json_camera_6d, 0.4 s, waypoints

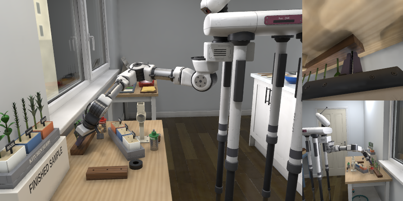R -346 203 1174, -51 75 44, -41 24 -88, 5. Base. Camera 539, -3 -97 -25
{"arm": {"position": [-0.346, 0.203, 1.174], "rotation": [0.760, 0.623, -0.185, -0.409, 0.237, -0.881], "gripper": 0.005}, "base": [0.000, 0.000, 0.000]}

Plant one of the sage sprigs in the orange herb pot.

{"arm": {"position": [-0.346, 0.201, 1.173], "rotation": [0.760, 0.623, -0.186, -0.410, 0.237, -0.881], "gripper": 0.006}, "base": [0.000, 0.000, 0.000]}
